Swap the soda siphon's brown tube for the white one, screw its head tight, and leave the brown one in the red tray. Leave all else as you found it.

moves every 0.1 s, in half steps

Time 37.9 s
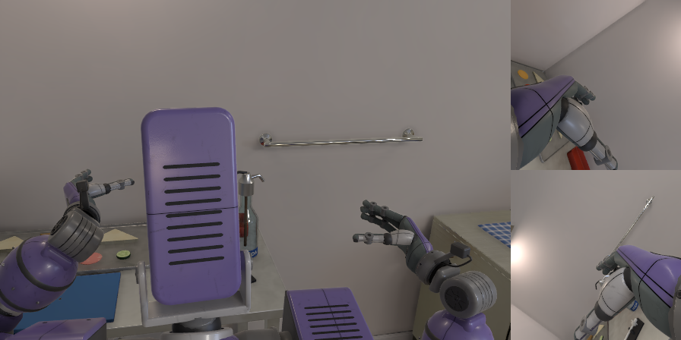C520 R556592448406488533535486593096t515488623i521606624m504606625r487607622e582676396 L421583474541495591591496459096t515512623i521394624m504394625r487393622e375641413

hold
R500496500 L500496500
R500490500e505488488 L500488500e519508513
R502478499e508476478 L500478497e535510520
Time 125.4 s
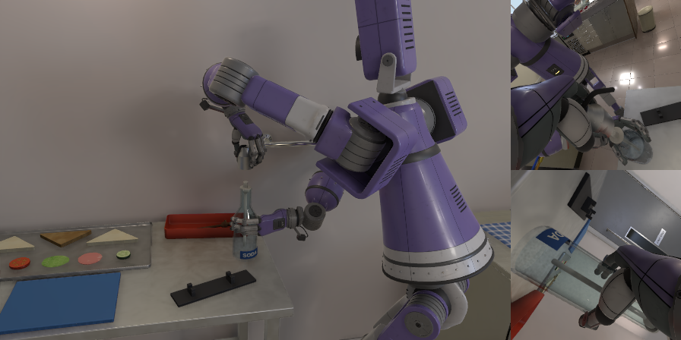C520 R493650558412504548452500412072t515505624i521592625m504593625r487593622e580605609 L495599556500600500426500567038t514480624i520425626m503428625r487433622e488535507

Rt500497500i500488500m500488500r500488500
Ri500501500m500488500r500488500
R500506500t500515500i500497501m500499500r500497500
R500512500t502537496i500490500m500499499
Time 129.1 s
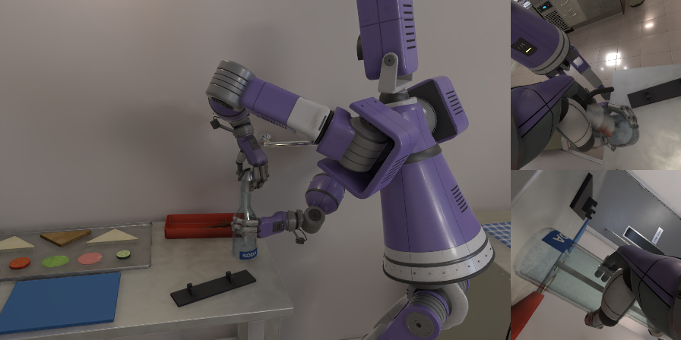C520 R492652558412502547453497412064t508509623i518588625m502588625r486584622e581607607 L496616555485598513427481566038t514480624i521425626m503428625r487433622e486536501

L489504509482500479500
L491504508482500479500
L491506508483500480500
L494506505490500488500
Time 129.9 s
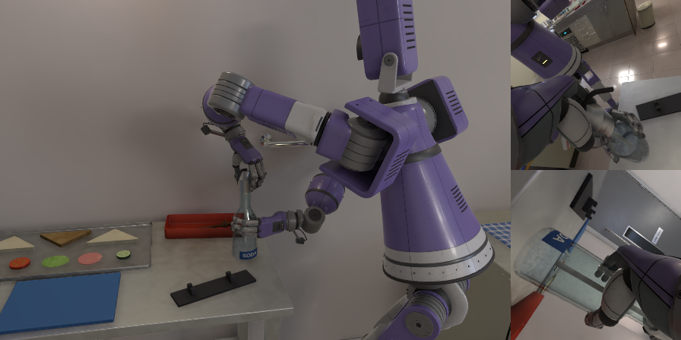C520 R492652558412502547453497412064t508509623i518588625m502588625r486584622e581607607 L495618556500600500426500567038t514480624i521425626m503428625r487433622e487543509

hold
hold
L498500501500506500500
L498502501500540500500
L500502500500574500500
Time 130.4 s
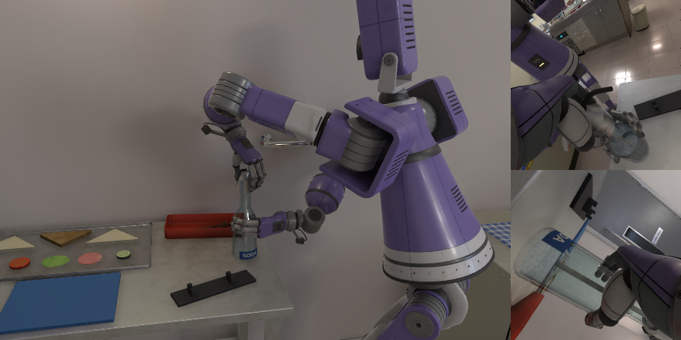C520 R492652558412502547453497412064t507509623i518588625m502588625r486584622e581607607 L495618556500600500434500575038t515480624i520425626m503428625r487433622e487543511

L500504500500592500500
L499504498500598500500
L499504498500600500500
L497504500500592500500
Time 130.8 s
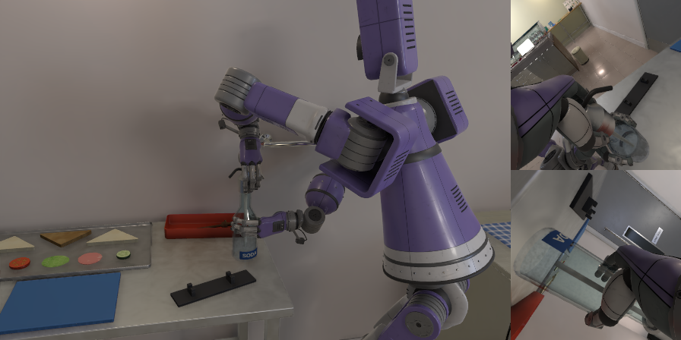C520 R492652558412502547453497412064t508509623i518588625m502589625r486584622e581607607 L495618556500600500494499600038t517480624i520425626m503428625r487433622e490541516

L497504500499562498500
hold
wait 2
Lt499479495i500513498m501508498
Lt501500500i500501500m500501500
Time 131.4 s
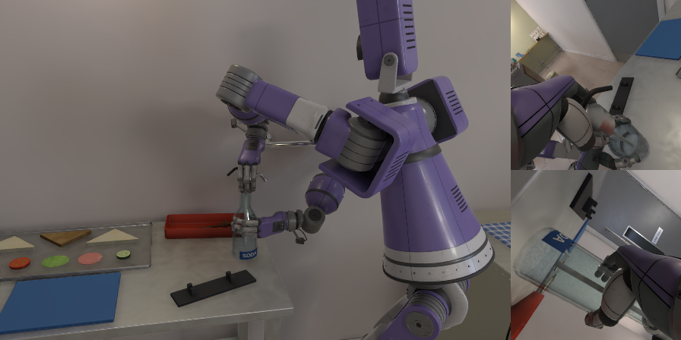C520 R492652558412502547453497412064t508509623i518588625m502588625r486584622e581607607 L495618556500600500521500598038t517480624i520425626m503428625r487433622e491540516

Lt500501500i500499500m500499500r500499500
Lt500501500i500498500m500498500r500498500
Lt499501500i500498500m500498500r500497500
Lt499502500i500498500m500497500r500496500
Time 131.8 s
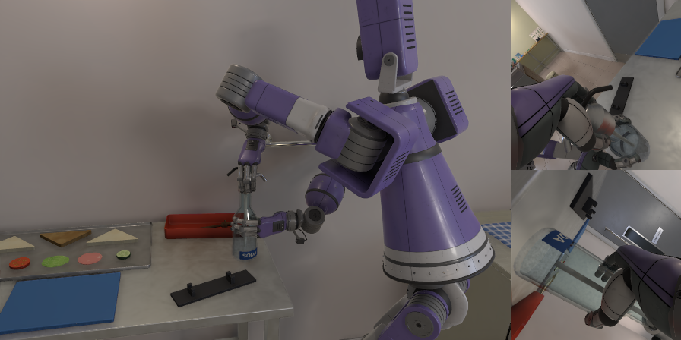C520 R492652558412502547453497412064t508509623i518588625m502589625r486584622e581607607 L495618556500600500521500598044t517483624i520422626m503426625r487431622e491540516

Lt499508500i500493500m500492500r500491500
Lt498512499i500489499m501488500r500483500
Lt499514500i500485499m501483500r501484501
Lt499514500i500484499m501482500r500482500
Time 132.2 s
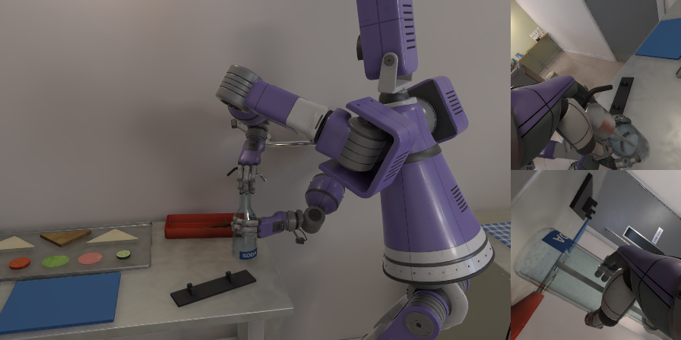C520 R492652558412502547453497412064t508509623i518588625m502589625r486584622e581607607 L495618555500600500521500598071t515496624i520409625m504411625r488414622e491540516

Lt500515500i501484499m500482500r500482500
Lt500513499i501495500m500495500r500495499
Li501490498m500486499r500488499
Li502482493m500483497r499482495
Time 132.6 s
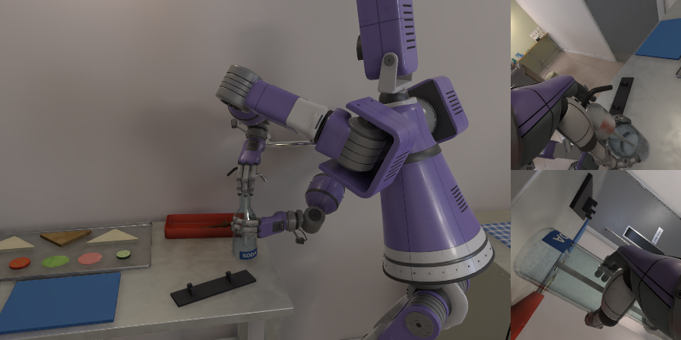C520 R492652558412502547453497412064t508509623i518588625m502589625r486584622e581607607 L495618555500600500521500598096t515511623i521395624m504394625r487399622e491540516

Lr499482495
Li501489494m500487497r499486495
Li501493495m500491498r499491497
hold
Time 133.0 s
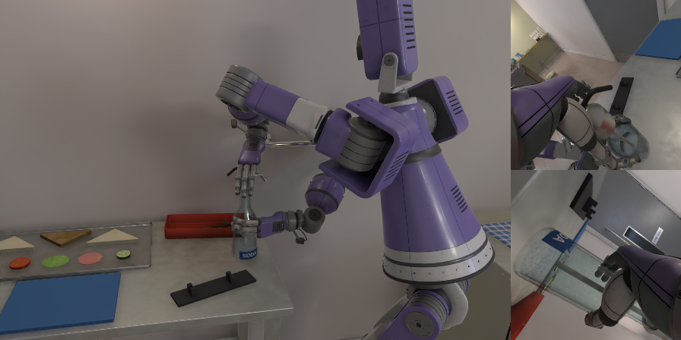C520 R492652558412502547453497412064t508509623i518588625m502589625r486584622e581607607 L495618555500600500521500598096t515511623i523379616m504377622r486379616e491540516

Li500496498
Li500499500
Li500499500
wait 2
Li500501500
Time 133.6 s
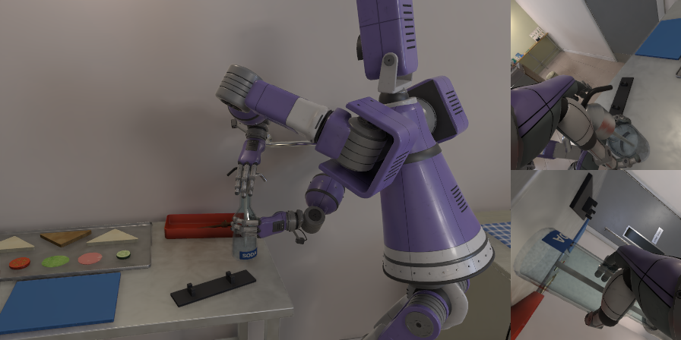C520 R492652558412502547453497412064t508509623i518588625m502589625r486584622e581607607 L495618555500600500521500598096t515511623i523375615m503375621r486378616e491540516

hold
L494504502
hold
hold
hold
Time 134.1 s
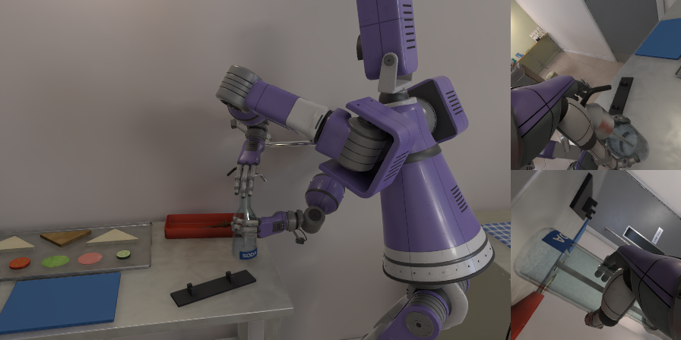C520 R492652558412502547453497412064t508509623i518588625m502589625r486584622e581607607 L495618556500600500521500598096t515511623i523376615m503375621r486378616e491540516

L524484472500488500500e497480481
L550468445500474500500e493466461
L558472433500466500500e491466452
L549490437500466500500e488482455
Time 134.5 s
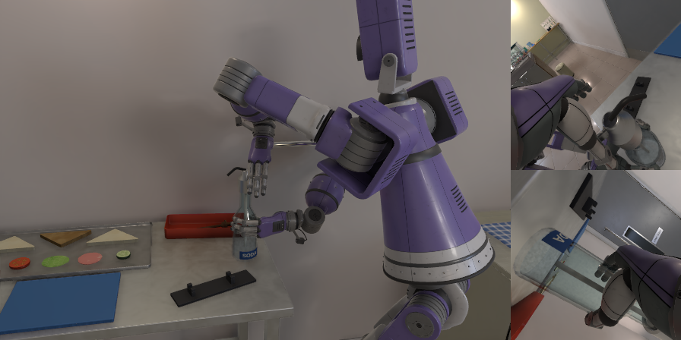C520 R492652558412502547453497412064t508509623i518588625m502589625r486584622e581607607 L503614547499600501506499600096t516512623i523376615m504375621r486378616e490535510

L530502436499468498500
L511504433499468498500
L488504437499468498500
L470502449499468498500
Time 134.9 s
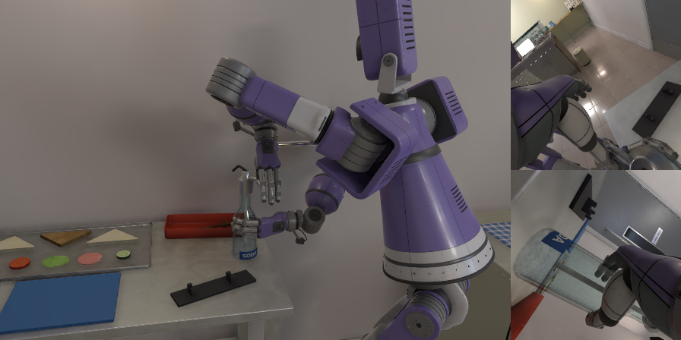C520 R492652557412502547453497412064t506510623i519589625m502589625r486585622e581607607 L506614534499600501483499598096t516517621i523376615m504375621r486378616e486534498

R504532505 L454502468499468498500
L444504487499466498500
L442504512499466498500
L445504534499466498500
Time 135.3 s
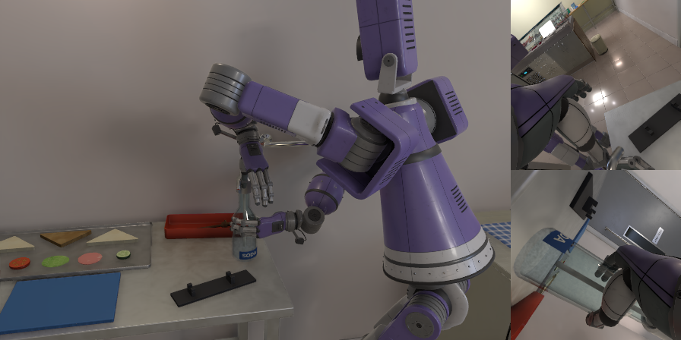C520 R492652558412502548452497412064t506510623i518589625m502589625r486585622e581607607 L497614531500600500460500592096t511512623i523376615m504375621r486378616e484537491

L457502555500466500500e503510537
L472504569500466500500e507508552
L492504577501468502500
L513504581501468502500
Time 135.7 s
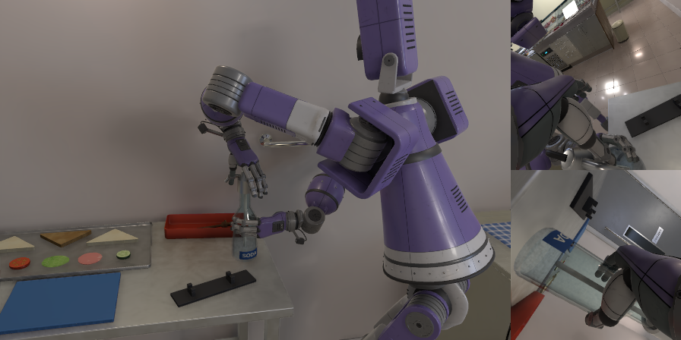C520 R492652558412502548452497412064t507509623i518589625m502589625r486585622e581607607 L492614543500600500440500580096t516508624i523376615m504375621r486378616e485539500

L535500578500468500500
L551502567502468499500
L567502551502468499500
L574504532500470500500
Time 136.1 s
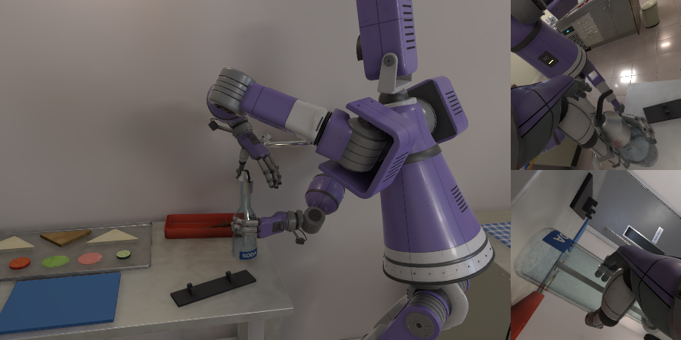C520 R492652558412502548452497412064t507509623i518588625m502589625r486584622e581607607 L502614557499600500422500563096t521509624i523376615m504375621r486378616e487540509

L578504512500470500500
L573502493502470499500e500478482
L560502472500470497500e493480461
L546502456500468497500e489480444
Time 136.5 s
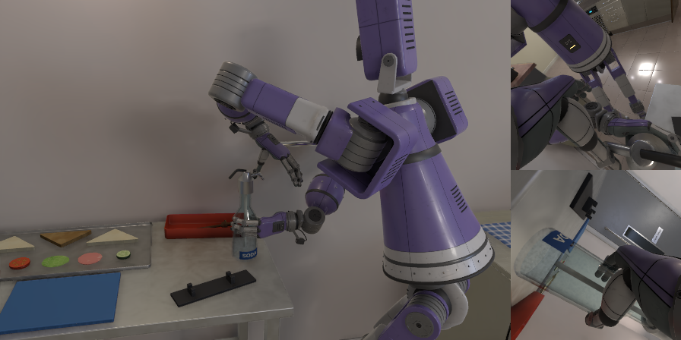C520 R492652558412502548452497412064t507509623i518589625m502589625r486585622e581607607 L517614557499600500410499543096t518516622i523376615m504375621r486378616e487537505

L524502445500468497500e486486431
L502504441499470498500e484494425
L479504447499470498500e483510418
L458504457499468498500e483522415
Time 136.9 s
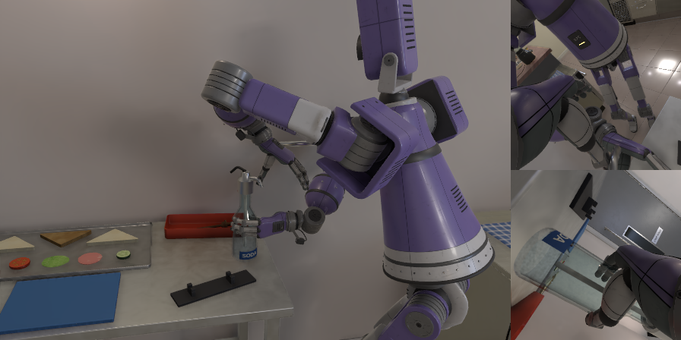C520 R492652558412502548452497412064t507509623i518589625m502589625r486585622e581607607 L519615546499600500402499522096t512512623i523376615m504375621r486378616e484536491

L442502475500466497500e487526432
L431504493499466498500e489534447
L428504517500468500500e491532477
L427504538500466500500e496516501
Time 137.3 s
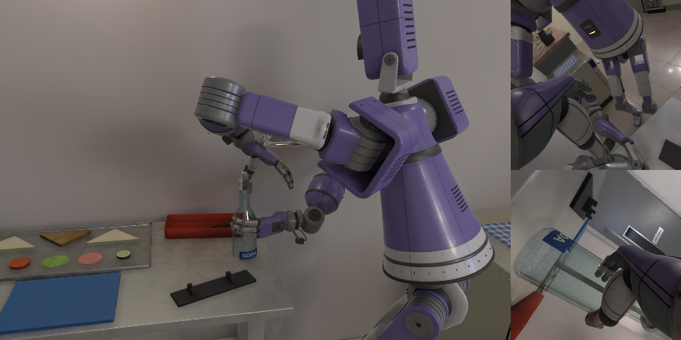C520 R492652558412502548452497412064t507510623i518589625m502589625r486585622e581607607 L509615544500600500400500501096t512508624i523376615m504375621r486378616e482542480

L438504557500466500500e498508525
L453502571500468500500
L473504583500468500500
L491504589501468502500
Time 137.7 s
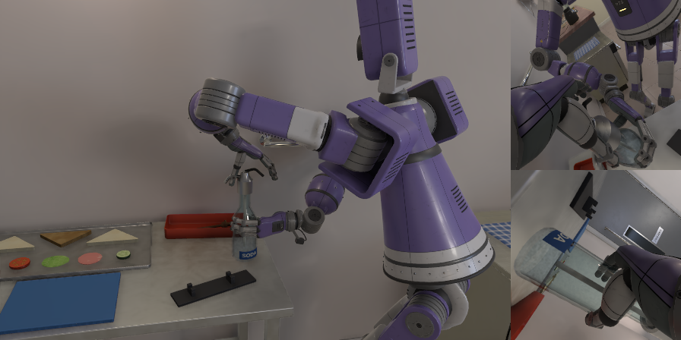C520 R492652558412502548452497412064t507509623i518589625m502589625r486585622e581607607 L498615558500600499403500474096t519509624i523376615m504375621r486378616e481543488

L513504586501468502500
L531502574500470500500
L546502558502470499500
L556504539502470499500
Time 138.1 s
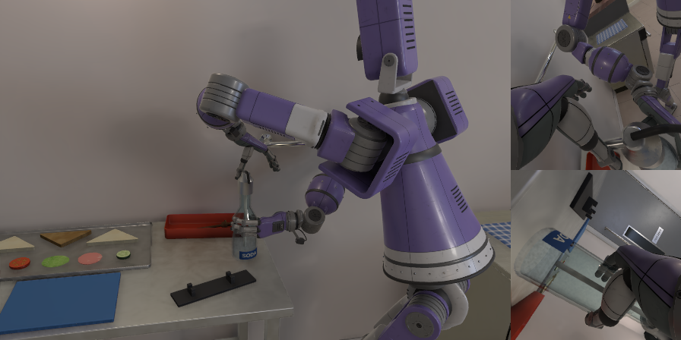C520 R492652558412502548452497412064t507509623i518589625m502589625r486584622e581607607 L503615573500600499412499452096t520516622i523376615m504375621r486378616e483542496

L560504518502470499500
L557502496500470500500
L548502473500470500500
L534502453502468499500
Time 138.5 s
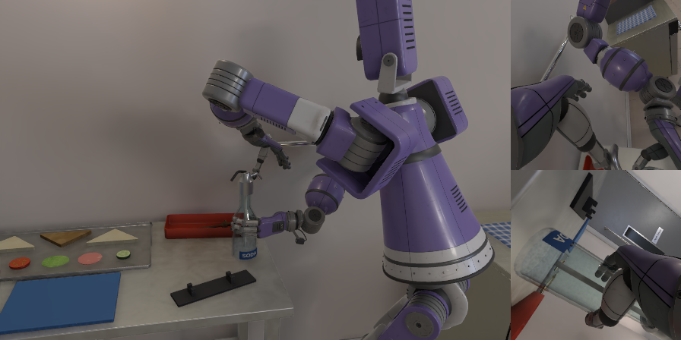C520 R492652558412502548452497412064t507509623i518589625m502589625r486585622e581607607 L514615573499600500425499434096t512515622i523376615m504375621r486378616e485534495

L512502443502468499500e508462441
L490504438499468498500e502482431
L468504441499468498500e498498423
L448504447499466498500e497508419
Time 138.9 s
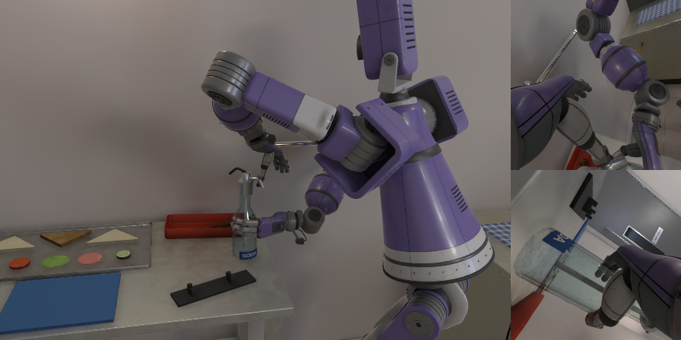C520 R492652558412502548452497412064t507509623i518589625m502589625r486585622e581607607 L513615562500600500443500418096t513509624i523376615m504375621r486378616e486530481

R506532500 L431502464500468500500e496518430
L418502480500468500500e495528447
L416504506500468500500e492528475
L423504526500470500500
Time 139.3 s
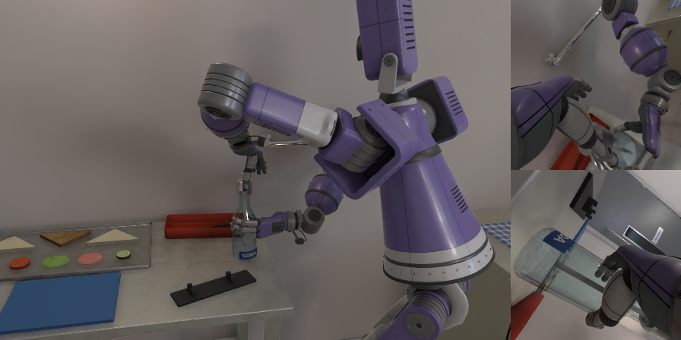C520 R492652558412502548452497412064t506510623i518589625m502589625r486585622e581607607 L498615558500600500464500407096t518509624i523376615m504375621r486378616e485534471

L448502523500480500500
L478502511
hold
hold
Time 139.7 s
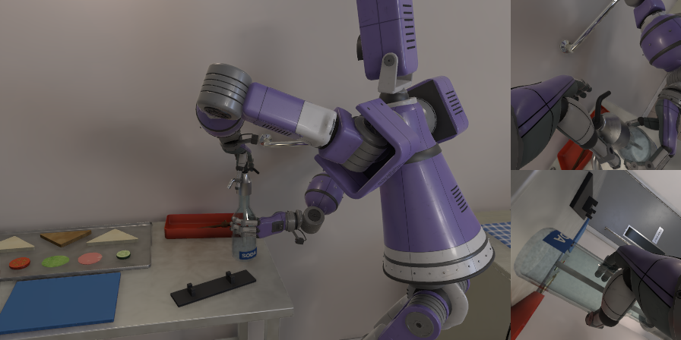C520 R492652558412502548452497412064t507510623i518589625m502589625r486585622e581607607 L492615561500600500473500404096t520510624i523376615m504375621r486378616e485534472

L501510492t495498500i498526510m500521504r502518506
L504520483i498529511m500527504r502524506
L506524476t496497501i498521509m500516503r501522504
L506522476t498487503i499512504m500505501
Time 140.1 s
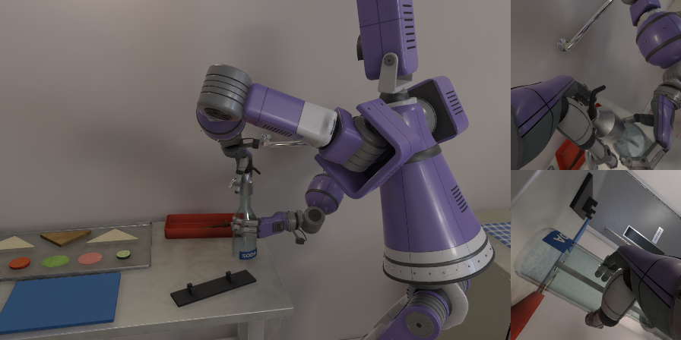C520 R492652558412502548452497412064t507509623i518589625m502589625r486585622e581607607 L493618558499600500473500404093t516508624i521402625m504398625r487400621e485535470

L504514486t500469503i499517502m500506501r500505500
Lt502453498i499527500m501513501
Lt500507497i500497498m500503499
Lt499524497m500502499
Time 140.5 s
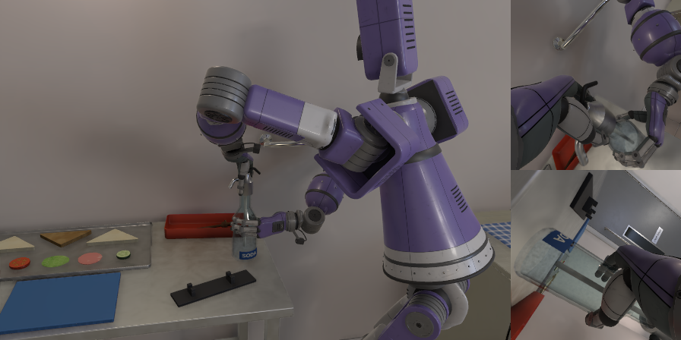C520 R492652558412502548452497412064t507509623i518589625m502589625r486585622e581607607 L494620555500600500472500404052t515480627i520420627m504407626r487405621e485535469

Lt500524497i501484498
Lt500507498i500500499m500503500r500503500
Lt500492499i500511500m500508500r500509500
Lt500487500i500513500m500512500r500512500
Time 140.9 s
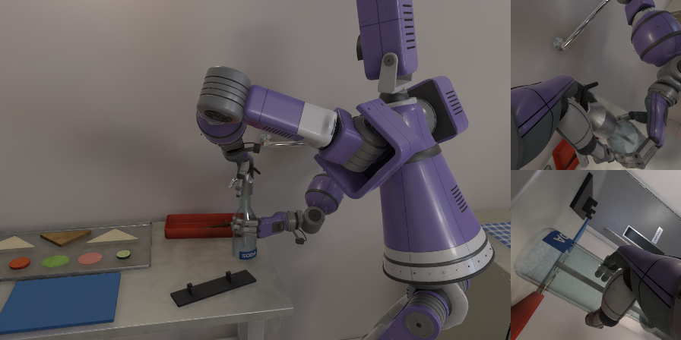C520 R492652558412502548452497412064t507509623i518589625m502589625r486585622e581607607 L494620556500600500472500404076t515500624i521411625m504408625r487408621e485535469

Lt500486500i500513500m500512500r500512500
Lt500487500i500512500m500512500r500512500
Lt500488500i500510500m500512500r500512500
Lt500490500i500499500m500507500r500505500
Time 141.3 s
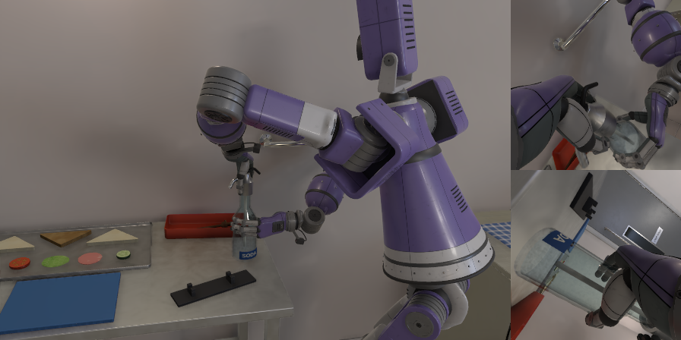C520 R492652558412502547452497412064t507509623i518589625m502589625r486585622e581607607 L494620556500600500472500404045t515484624i521424625m504423625r487424621e485535469

Li500505499m500500499r500503500
Lt502478495i500515497m500502498
Lt504464488i499525494m500507497
Lt504462486i499526493m500508498
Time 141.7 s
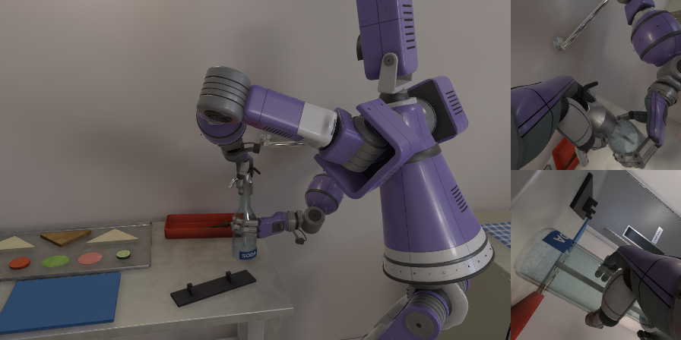C520 R492652558412502547452497412064t507509623i518589625m502589625r486585622e581607607 L494620555500600500472500404038t515479624i521423625m504427624r487426621e485535469

Lt505459484i499531491m501512498r500502500
Li499533491r500506500
Lm501511497
Lt505463486i499528492m500510497
L498502501500506500500t504469490i500524494m500507498
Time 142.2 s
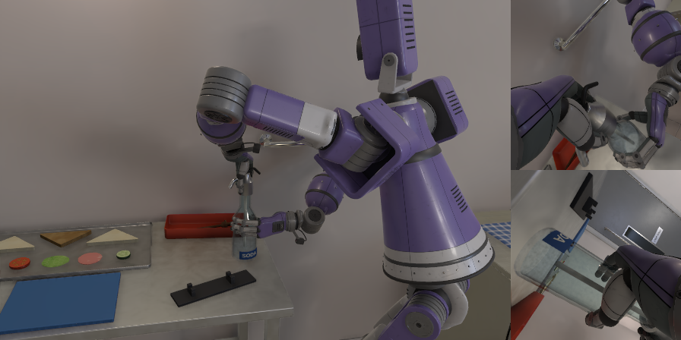C520 R492652558412502547452497412064t507509623i518589625m502589625r486585622e581607607 L494620556500600500472500404038t515479624i521424626m504429624r487432621e485535469

L498502501499530498500t503477494i500519496m500504499
Re499508493 L498502501499554498500t502484496i499515497m500502499e479572494
L497502500500570500500t501487498i499513498m501501500
L497502500500572500500t500489498i500512498m501500500
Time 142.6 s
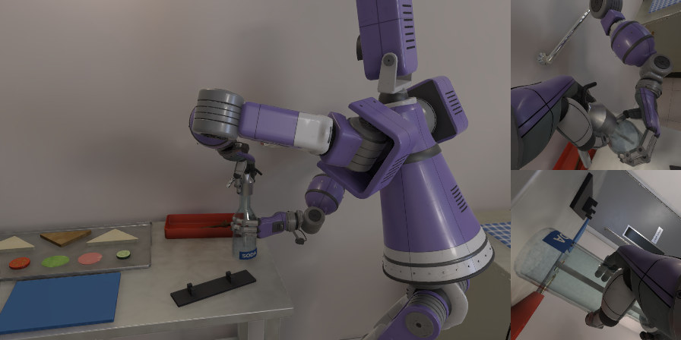C520 R492652558412502547452497412064t507509623i518589625m502589625r486585622e581607607 L494620556500600500443500418039t517480624i520424626m503428624r488432621e481546469

L497502500500572500500t499485497i500517497m501502500
L497504500499572498500t500476494i500522495m501505499
L497504500499574498500t501469490i499526493m501507498
L496502498498574501500t501468490
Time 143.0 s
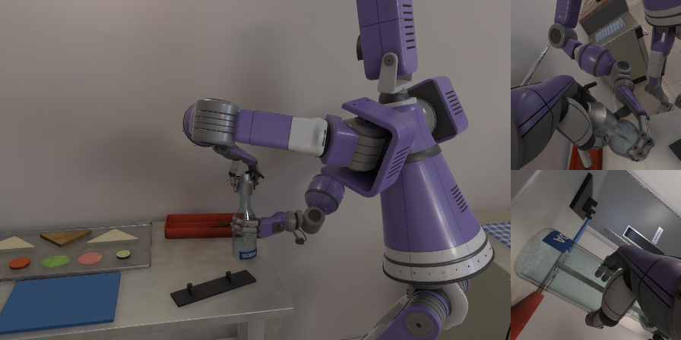C520 R492652558412502548452497412064t507510623i518589625m502589625r486585622e581607607 L494620556501600501410501457038t516480624i521424626m504428625r488432621e480552479

L496502498498572501500t501470490
L496502498498570501500t500471491
L496502498498570501500t500472492i500523494
L496502498498572501500t500475493i500522495m501506498e510496565
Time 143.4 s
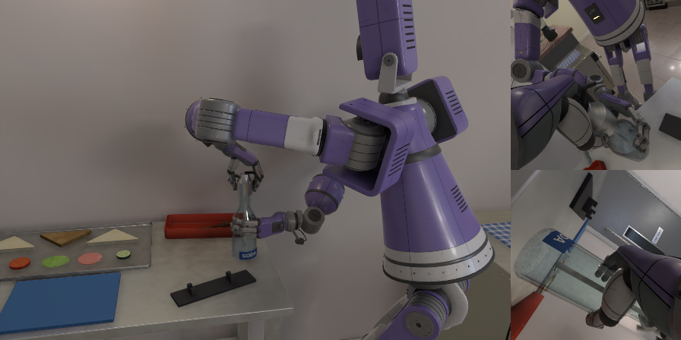C520 R492652557412502548452497412064t506510623i518589625m502589625r486585622e580607607 L494620556501600501400501507038t516479624i521424626m504428625r488432621e480554492

L494502500498572501500t500477494i500520496m501505499
L493502498500572503500t500479495i499519496e515486558
L493502498500572503500t500481496i499518497m501504499
L493502498500572503500t500483496i499517497
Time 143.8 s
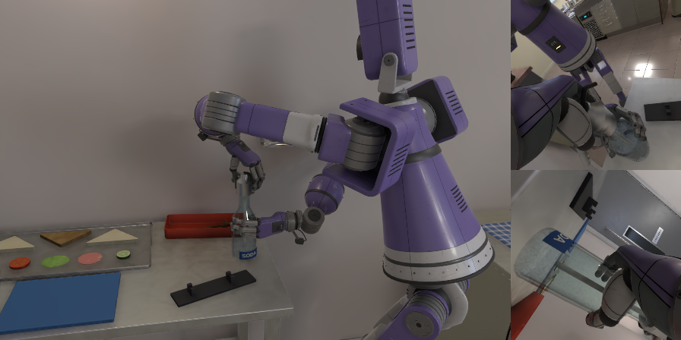C520 R492652557412502548452497412064t506510623i518589625m502589625r486585622e580607607 L494620556501600501413501549039t515479624i521424626m504428625r487432621e483552504

L492502499500574503500
L492502499500570503500t501483496i499518496
L492502499500570503500t501480495i499520495
L492502499500572503500t502477494i500522495m501506498
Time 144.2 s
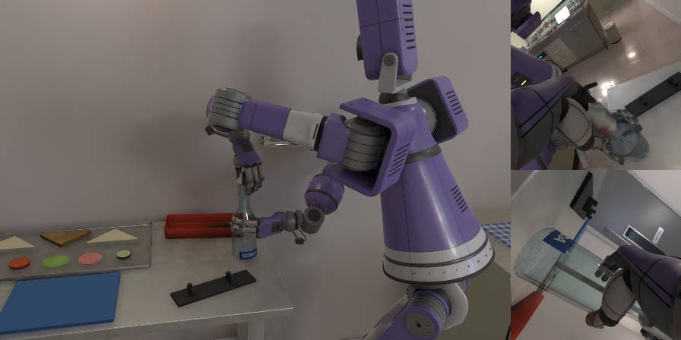C520 R492652558412502548452497412064t506510623i518589625m502589625r486585622e580607607 L495620556501600500455501589039t514480624i521424626m504428625r487432621e486552511

L490502501500572503500t502474493i500523495e514472520
L490502501500572503500t503472492i500524494m501507498e514468517
L491502502501572504500e511472509
L491502502503572503500i499523494
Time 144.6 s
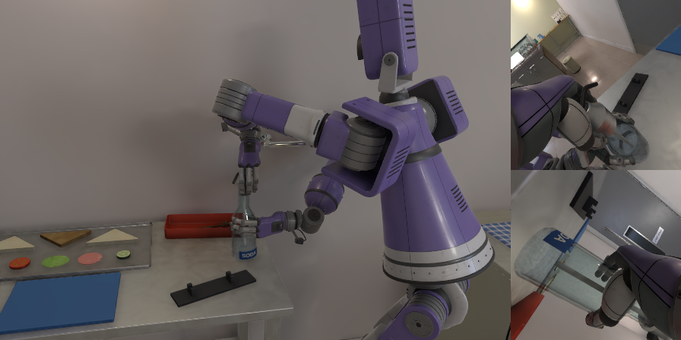C520 R491652558412502548452497412064t507510623i518589625m502589625r486585622e580607607 L494620556501600499505501600038t514480624i522424626m504428625r487432621e488547515

L491502502501572502500t503473492m501506498
L488500502501572502500t503474493i498522494
L490500503501572502500t503476494i499521495
L491500502501572502500t504476494m501505499
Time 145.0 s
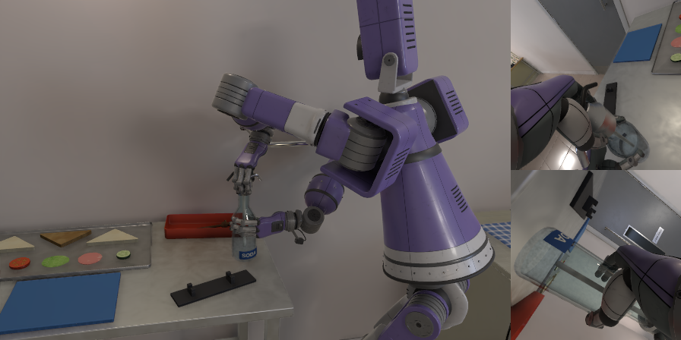C520 R491652558412502548452497412064t507510623i518589625m502589625r486585622e580607607 L494620555501600499553500585038t514480624i521425626m504428625r487432621e488544513

L491500502501572502500t504477494i499520495
L491500505501572502500e495476473
L491500505503572500500t503478495i499519496m501504499e495478470
L491500505503572500500t503477495e493476461
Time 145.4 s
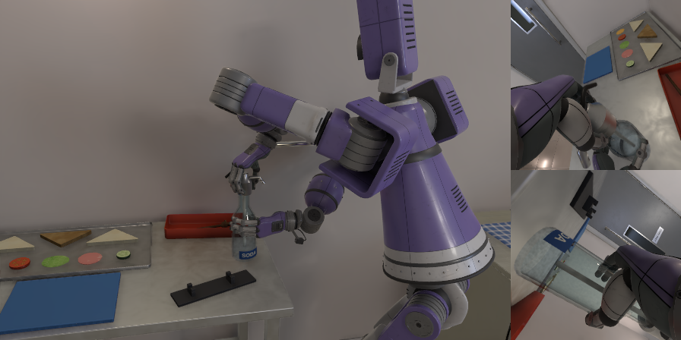C520 R492652558412502548452497412064t507509623i518589625m502589625r486585622e580607607 L494620555500600499588500548039t515481624i520425626m504429625r487432621e487540508

L493500504503572500500t503475494i500520496
L492500506503574500500
L492500506503574500500
L494500505503574500500t502477495i499517496
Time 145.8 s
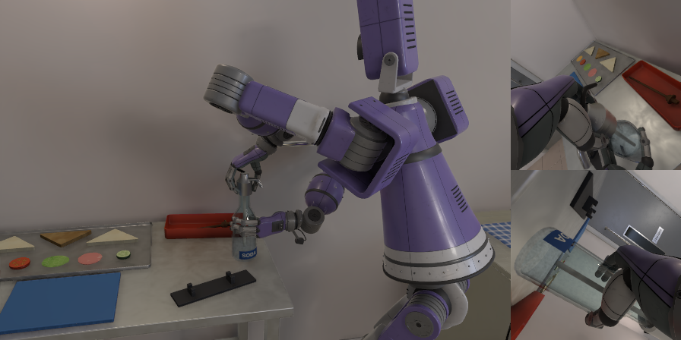C520 R492652558412502548452497412064t507509623i518589625m502589625r486585622e581607607 L494620555500600499600500498039t515481624i521426626m504429625r487432621e485538498

L495500507503572500500t502478495m500502499
L495500507503574500500t502479495i499516496
L495500507503574500500t502480495i500515496e487522414
L497500505502574499500t502479495e488536408
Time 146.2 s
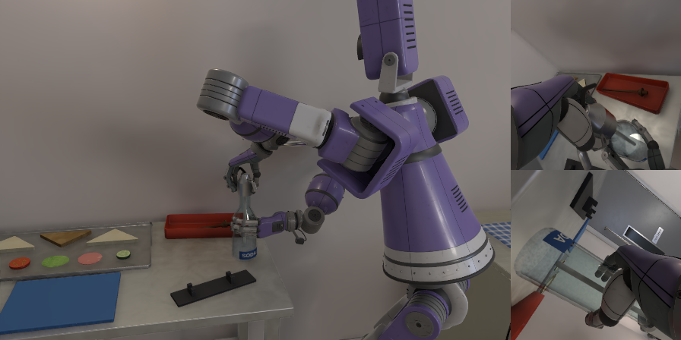C520 R492652558412502548452497412064t507509623i518589625m502589625r486585622e581607607 L494620555500600499586500449039t515483624i520426626m503430624r487432621e482539483

L497498505502572499500t502472493i500517496m501502499
L497498505504568499500t503465489i499522494m501504498e501528423
L497498505504544499500t503462487i499524493m501505498
Lt503461487i499526493m501507498r500501500
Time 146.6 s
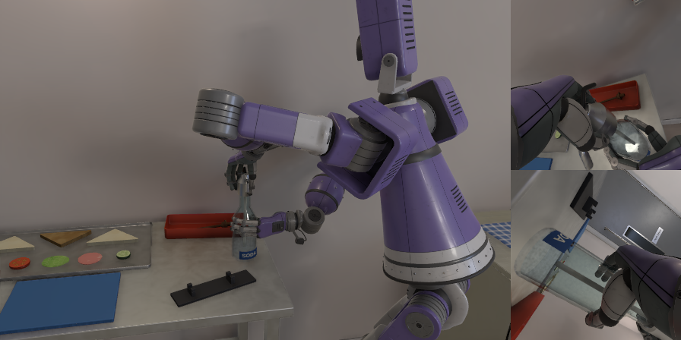C520 R492652558412502548452497412064t507509623i518589625m502589625r486585622e581607607 L493620555499600499558500419038t516481624i521426625m504430624r487432621e482545469

Lt501463488r500502500
L498498507502502499500t501465489i500525493m501506498
Lt500470492i500521495m501504499
Lt499476494i500517496m501502499
